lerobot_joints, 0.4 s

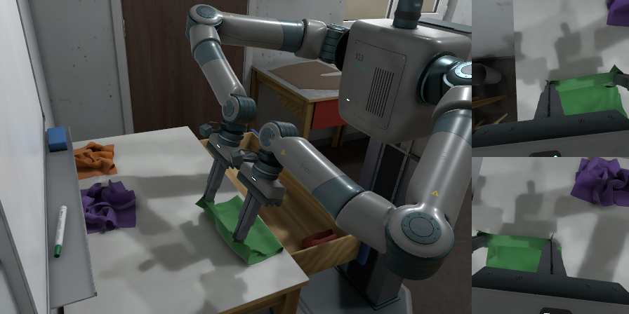R joints 99 20 -119 114 -113 65 101, 585 -58 867, 31 1 -95, 1 -100 -1, 2. L joints 64 32 -75 119 52 -99 82, 573 116 867, 31 2 -95, 5 -100 0, 2. Torso joints 703. Base. Camera 911 714 1469, -40 -77 -49, -90 44 5
{"right_j1.pos": 99.0, "right_j2.pos": 20.5, "right_j3.pos": -118.7, "right_j4.pos": 114.3, "right_j5.pos": -113.2, "right_j6.pos": 64.9, "right_j7.pos": 100.6, "right_grip.pos": 2, "left_j1.pos": 64.0, "left_j2.pos": 31.7, "left_j3.pos": -74.7, "left_j4.pos": 119.5, "left_j5.pos": 52.5, "left_j6.pos": -99.4, "left_j7.pos": 82.4, "left_grip.pos": 2, "t1.pos": 703.1, "forward.pos": 0.0, "left.pos": 0.0, "turn_left.pos": 0.0}

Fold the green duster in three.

{"right_j1.pos": 95.8, "right_j2.pos": 18.2, "right_j3.pos": -121.7, "right_j4.pos": 127.1, "right_j5.pos": -134.8, "right_j6.pos": 78.2, "right_j7.pos": 122.9, "right_grip.pos": 0, "left_j1.pos": 60.9, "left_j2.pos": 32.5, "left_j3.pos": -81.8, "left_j4.pos": 131.8, "left_j5.pos": 33.7, "left_j6.pos": -102.7, "left_j7.pos": 91.6, "left_grip.pos": 1, "t1.pos": 704.1, "forward.pos": 0.0, "left.pos": 0.0, "turn_left.pos": 0.0}
